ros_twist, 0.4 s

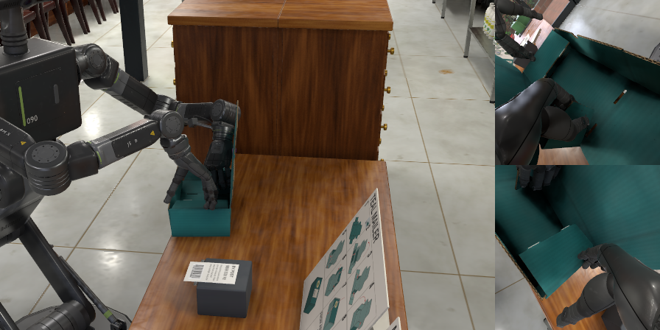R 494 81 111, -6 -32 -95, 59 75 -29, 95, tips 15 -9 124, 22 107 124, 4 94 125, -13 103 122, -27 101 104. L 422 306 35, 8 2 -100, -27 96 -1, 0, tips 21 -39 124, 22 -53 126, 5 -45 121, -12 -44 120, -25 -49 109. Base. Camera 1431 -1105 929, -49 76 -43, 84 54 0

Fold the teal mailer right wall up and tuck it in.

right_twist: {linear: {x: 0.030, y: -0.012, z: -0.005}, angular: {x: 0.10, y: 0.22, z: 0.68}}
right_gripper: {position: 0.088}
right_thumb: {thumb_x: 0.000, thumb_y: 0.011, thumb_z: 0.000}
right_index: {index_x: -0.004, index_y: -0.030, index_z: 0.010}
right_middle: {middle_x: -0.023, middle_y: -0.018, middle_z: 0.000}
right_ring: {ring_x: 0.000, ring_y: -0.008, ring_z: 0.000}
right_little: {little_x: -0.001, little_y: -0.010, little_z: 0.005}
left_twist: {linear: {x: 0.001, y: 0.001, z: -0.001}, angular: {x: 0.00, y: 0.00, z: 0.00}}
left_gripper: {position: 0.000}
left_thumb: {thumb_x: 0.000, thumb_y: 0.000, thumb_z: 0.000}
left_index: {index_x: 0.000, index_y: 0.000, index_z: 0.000}
left_middle: {middle_x: 0.000, middle_y: 0.000, middle_z: 0.000}
left_ring: {ring_x: 0.000, ring_y: 0.000, ring_z: 0.000}
left_little: {little_x: -0.005, little_y: -0.002, little_z: -0.001}
cmd_vel: {linear: {x: 0.000, y: 0.000}, angular: {z: 0.000}}
